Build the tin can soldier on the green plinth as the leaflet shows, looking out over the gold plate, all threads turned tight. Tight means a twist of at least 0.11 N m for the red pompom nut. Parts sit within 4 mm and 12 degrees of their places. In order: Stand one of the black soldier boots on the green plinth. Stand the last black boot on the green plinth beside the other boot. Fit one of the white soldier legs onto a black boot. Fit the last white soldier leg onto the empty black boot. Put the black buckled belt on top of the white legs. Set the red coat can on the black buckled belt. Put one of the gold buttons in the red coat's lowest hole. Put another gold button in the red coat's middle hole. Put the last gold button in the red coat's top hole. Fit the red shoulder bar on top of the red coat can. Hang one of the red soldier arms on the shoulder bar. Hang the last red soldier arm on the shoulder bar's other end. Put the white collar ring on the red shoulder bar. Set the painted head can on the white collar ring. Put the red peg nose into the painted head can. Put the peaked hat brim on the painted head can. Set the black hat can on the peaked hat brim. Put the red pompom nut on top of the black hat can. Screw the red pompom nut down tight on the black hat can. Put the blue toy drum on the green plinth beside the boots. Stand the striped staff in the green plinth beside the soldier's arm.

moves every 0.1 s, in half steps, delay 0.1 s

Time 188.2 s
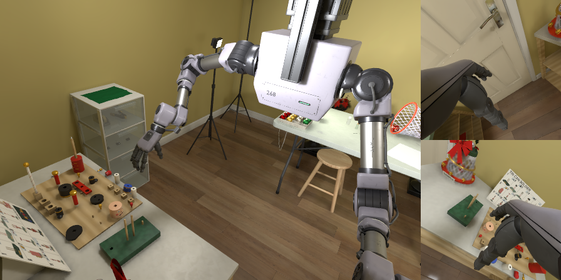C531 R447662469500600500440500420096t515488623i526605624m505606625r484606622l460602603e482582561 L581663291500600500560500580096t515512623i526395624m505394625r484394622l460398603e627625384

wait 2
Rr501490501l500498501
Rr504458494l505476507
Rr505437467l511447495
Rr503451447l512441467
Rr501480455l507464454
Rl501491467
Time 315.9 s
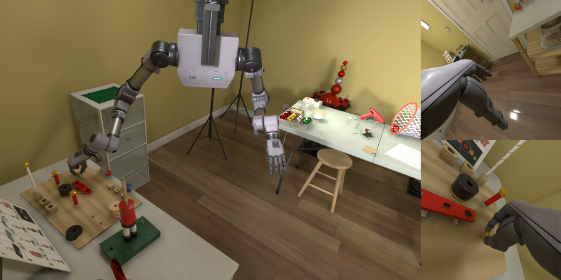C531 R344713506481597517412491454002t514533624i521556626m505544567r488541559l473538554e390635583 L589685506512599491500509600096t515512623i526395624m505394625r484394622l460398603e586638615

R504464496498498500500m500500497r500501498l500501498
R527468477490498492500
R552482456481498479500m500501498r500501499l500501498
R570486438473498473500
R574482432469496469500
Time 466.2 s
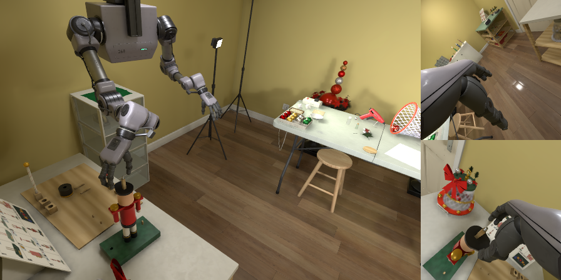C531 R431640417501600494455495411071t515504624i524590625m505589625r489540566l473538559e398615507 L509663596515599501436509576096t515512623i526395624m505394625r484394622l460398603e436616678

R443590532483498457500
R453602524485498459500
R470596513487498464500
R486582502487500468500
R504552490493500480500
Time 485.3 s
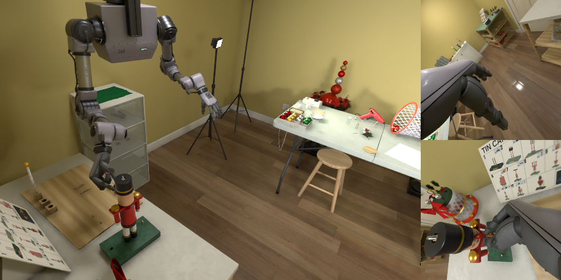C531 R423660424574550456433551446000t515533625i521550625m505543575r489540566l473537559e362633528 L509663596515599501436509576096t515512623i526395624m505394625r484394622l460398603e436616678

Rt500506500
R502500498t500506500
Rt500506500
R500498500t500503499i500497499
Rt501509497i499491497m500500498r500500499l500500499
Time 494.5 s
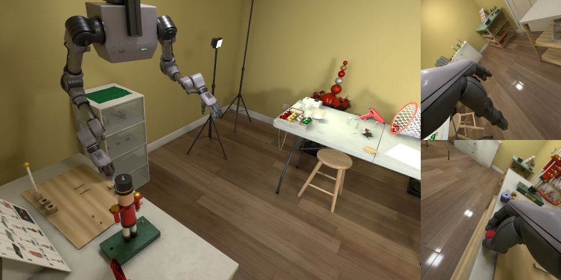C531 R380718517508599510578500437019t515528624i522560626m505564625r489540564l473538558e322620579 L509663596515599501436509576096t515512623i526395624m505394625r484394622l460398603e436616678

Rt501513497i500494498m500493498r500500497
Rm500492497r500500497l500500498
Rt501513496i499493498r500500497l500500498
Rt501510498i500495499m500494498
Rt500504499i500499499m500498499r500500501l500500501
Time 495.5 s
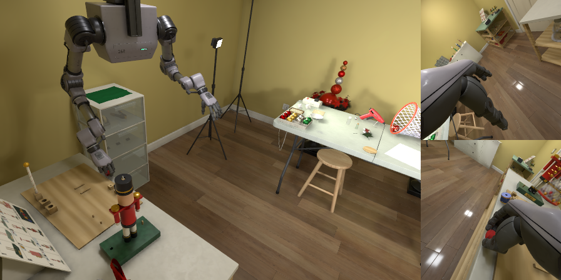C531 R380718517508599510578500437022t515527625i522561626m505566626r489540562l473538556e322620579 L509663596515599501436509576096t515512623i526395624m505394625r484394622l460398603e436616678

Rt500493500i501508500m500507500r500500501l500500501
Rt500492500i501512500m500508500r500500503l500500502
Rt500495500m500505500r500500503l500500502
Rt500499500m500501500r500500503l500500502
hold
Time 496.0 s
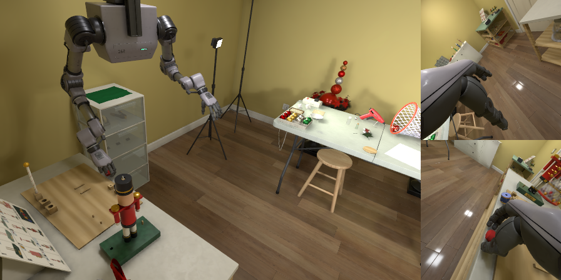C531 R380718517508599510578500437040t515519625i523574626m505574626r489540565l473538559e322620579 L509663596515599501436509576096t515512623i526395624m505394625r484394622l460398603e436616678

R498498498
R496488496
R492476492
R490466490
R490462488
R492466490
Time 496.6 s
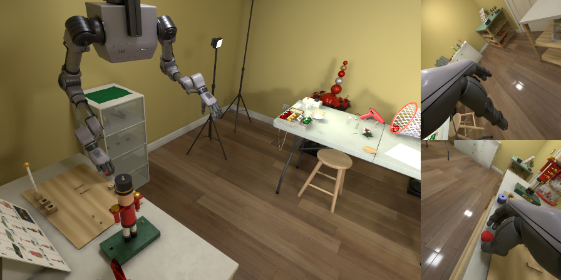C531 R378712515508599510578500437039t515520625i523574626m505574626r489540566l473538559e317617579 L509663596515599501436509576096t515512623i526395624m505394625r484394622l460398603e436616678

R492474490
R496486496
hold
hold
hold
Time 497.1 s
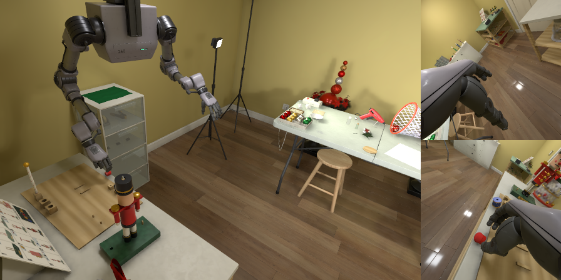C531 R377708514508599510578500437039t515520625i523574626m505574626r489540566l473538559e315616579 L509663596515599501436509576096t515512623i526395624m505394625r484394622l460398603e436616678

R504514500500504500500
R506528502500508500500
R510536508
R510538512
R510532510
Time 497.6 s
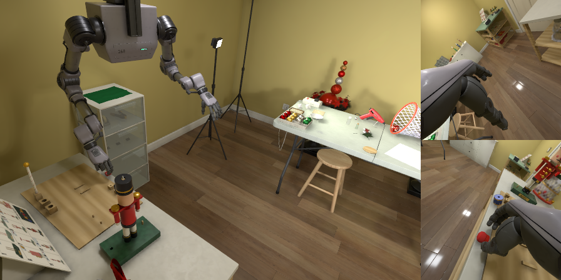C531 R378714515509599510576500435039t515520625i523574626m505574626r489540566l473538559e320619579 L509663596515599501436509576096t515512623i526395624m505394625r484394622l460398603e436616678

R506524508
R504512504
hold
hold
Rt500503500i500497500m500498500
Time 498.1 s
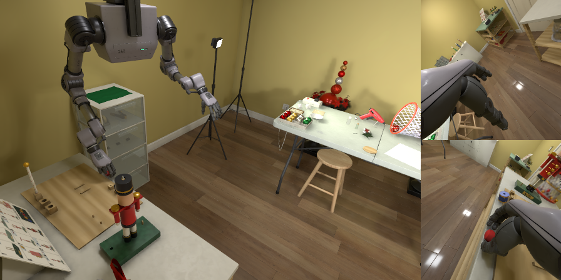C531 R380718516509599510576500435039t515520625i523574626m505574626r489540566l473538559e322620580 L509663596515599501436509576096t515512623i526395624m505394625r484394622l460398603e436616678

Rt500506500i499494500m500494500
Rt500506500i499493500
Rt500505500i499493500m500494500
Rt500505500i499493500m500494500
Rt500505500i499493500m500494500
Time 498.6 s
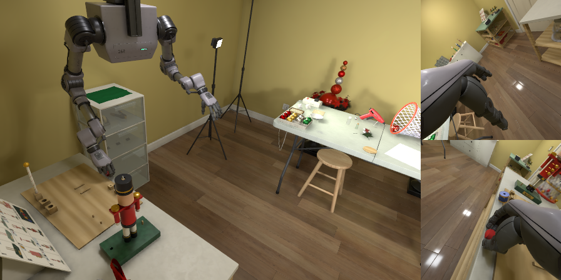C531 R380718516509599510576500435023t515527625i522564626m505566626r489540566l473538559e322620580 L509663596515599501436509576096t515512623i526395624m505394625r484394622l460398603e436616678

Rt500500499i499493499m500499499
Rt500505499i500497499m500497499
Rt501513497i500495498m500495498r500500498l500500498
Rt501515496m500494498r500500497
Ri500495498r500500497l500500497
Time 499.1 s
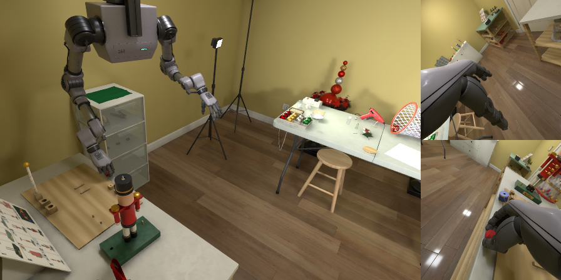C531 R380718516509599510576500435020t515528625i522561626m505564626r489540565l473538558e322620580 L509663596515599501436509576096t515512623i526395624m505394625r484394622l460398603e436616678

Ri500494498m500492497r500500497
Rt501513497r500500497l500500498
Rr500500497l500500498
hold
R500498500t501514496i499493498m500491497r500501497l500501498
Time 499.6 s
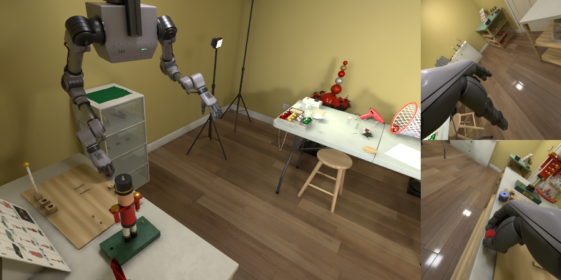C531 R380718516509599510576500435019t515529624i522561625m505564626r489540560l473538555e322620580 L509663596515599501436509576096t515512623i526395624m505394625r484394622l460398603e436616678

R500480500t501515496l500501498
R502460494502502500500r500501498l500501498
R515444466508504490500r500501499l500501498
R530436435515508478500t501516495r500501499
R537426415517510473500t502517495i499493498m500490496r500501499l500501499
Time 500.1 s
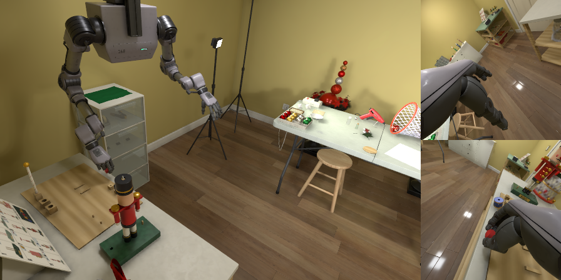C531 R383707510516598515573498432019t515529624i522561625m505564626r488542557l472539551e317619575 L509663596515599501436509576096t515512623i526395624m505394625r484394622l460398603e436616678

R539422413519510471500r500501499
R541420417521510471500i499492498
R541418415519510473500t501517495
R541420415519510473500t501518495i499492497
R541420413519510471500
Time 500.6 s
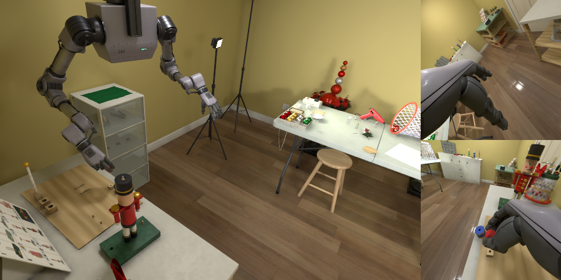C531 R394687490540587528566493425018t515529624i522560626m505564626r488543556l472540551e307617552 L509663596515599501436509576096t515512623i526395624m505394625r484394622l460398603e436616678

R541420413519510471500
R541422415519510473500
R541424417517510473500
R541424415517510473500
R541426415519510473500
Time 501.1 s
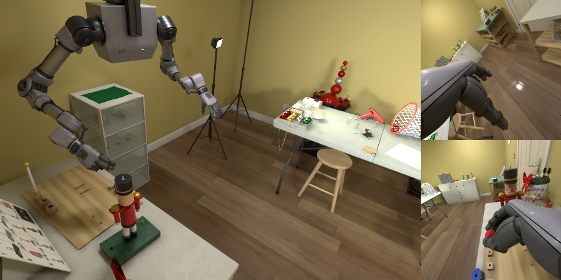C531 R406665466564568536557490418018t515529624i522560625m505564626r488543556l472540551e305611525 L509663596515599501436509576096t515512623i526395624m505394625r484394622l460398603e436616678

R543426415519510471500
R543428415519510471500
R545428413521512471500
R545432413521512471500
R547436412521510471500
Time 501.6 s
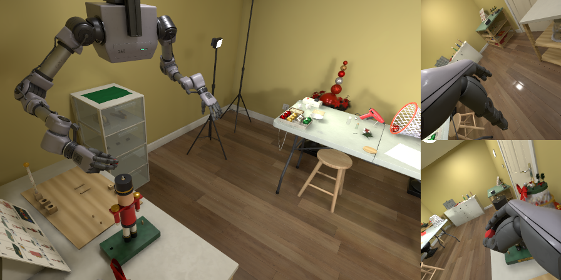C531 R419643443583540540546493412018t515529624i522560625m505564626r488543556l472540551e313609507 L509663596515599501436509576096t515512623i526395624m505394625r484394622l460398603e436616678

R547442412519512471500
R547448412519512471500
R543464419519510473500
R536480433517510477500
R526496453513508482500
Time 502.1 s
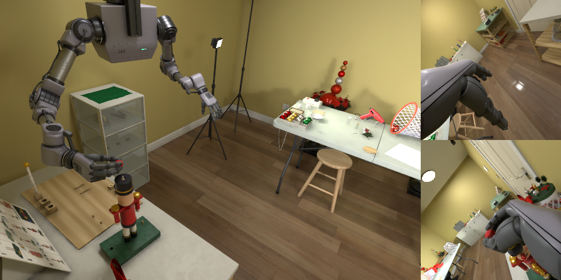C531 R431629419593509536536498407018t515529624i522560625m505564626r488543556l472540551e334612495 L509663596515599501436509576096t515512623i526395624m505394625r484394622l460398603e435616678

R517506469508506488500
R509514484
R502518496
R498514500
hold
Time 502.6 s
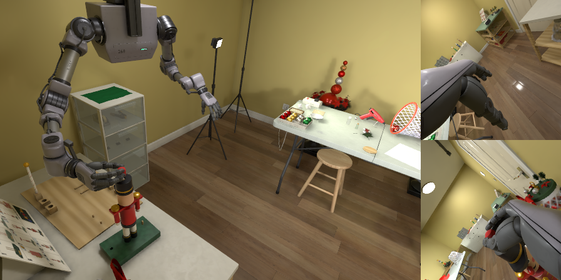C531 R434631414594500533533500406018t515529624i522560625m505564626r488543556l472540551e345612491 L509663596515599501436509576096t515512623i526395624m505394625r484394622l460398603e436616678

hold
hold
R500500500498500502500
R500500502496500508500
R500498502494500512500
R498498502494500514500
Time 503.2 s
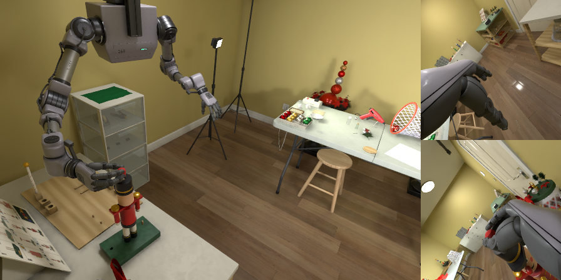C531 R434631414594505533533500406018t515529624i522560625m505564626r488543556l472540551e344613492 L509663596515599501436509576096t515512623i526395624m505394625r484394622l460398603e436616678

R500500502496500512500
R500504502
R500508500t503518494i500493498m500489495
R500510500
R500512502
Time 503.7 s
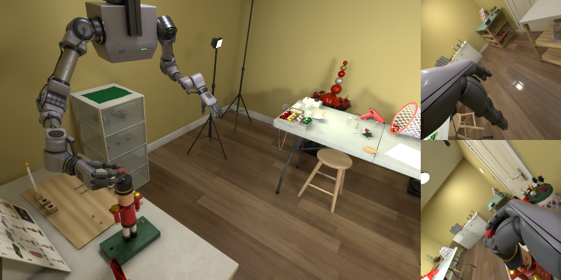C531 R434632414594511533533499406018t516529624i522561625m505564625r488543556l472540551e344613492 L509663596515599501436509576096t515512623i526395624m505394625r484394622l460398603e436616678

R500500502
R498498502t498517495i499491497m500490496
hold
hold
hold
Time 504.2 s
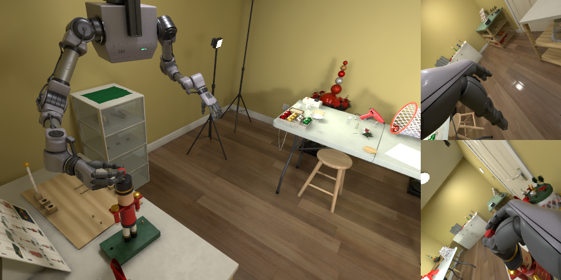C531 R434632414594511533533499406018t516529624i522561625m505564625r488543556l472540551e343613492 L509663596515599501436509576096t515512623i526395624m505394625r484394622l460398603e436616678

hold
hold
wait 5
R500498500i500493498
R500498500500500498500
R502498502496500494500
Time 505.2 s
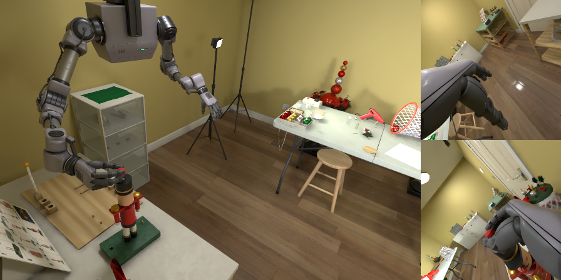C531 R434632414594511533533499406018t515529624i522560625m505564625r488543556l472540551e343613492 L509663596515599501436509576096t515512623i526395624m505394625r484394622l460398603e436616678

R502500502494500490500
R502500502494500488500
R502500500496500490500
R502502500
R500504500
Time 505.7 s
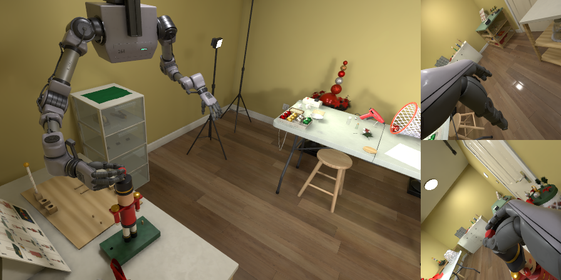C531 R435632414594504532533493406018t515529624i522560625m505564625r488543556l472540551e345613492 L509663596515599501436509576096t515512623i526395624m505394625r484394622l460398603e436616678

R500504500
R500504500
R500506500
R500506500
R500504500
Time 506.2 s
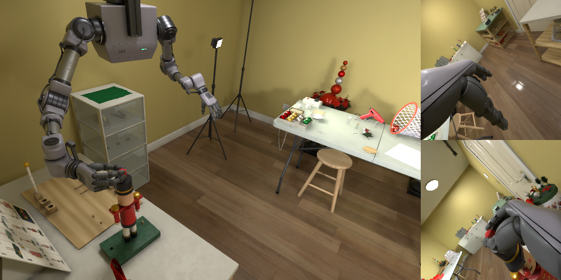C531 R435633414594504532533493406018t515529624i522560625m505564625r488543556l472540551e345613492 L509663596515599501436509576096t515512623i526395624m505394625r484394622l460398603e436616678

R500504500
hold
R500502500
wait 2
Rt501512497i500495499m500492497
Rt500504499i500499499m500498499
Rt500499500i500501500m500501500
hold
Rt500499500
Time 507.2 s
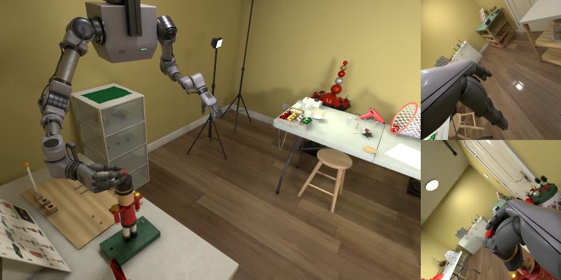C531 R435634414594504532533493406022t515527624i522562626m505566626r488543556l472540551e346613492 L509663596515599501436509576096t515512623i526395624m505394625r484394622l460398603e436616678

Ri500501500m500501500
Rt500497500i500503500m500503500
Rt500493499i501510499m500507499r500499503l500499503
R500500500t500492500i501513499m500507499r500498506l500499504
Rt500496500i501509500m500504500r500497507l500499504
Ri500503500m500501500r500499506l500499505
Ri500499500r500500504
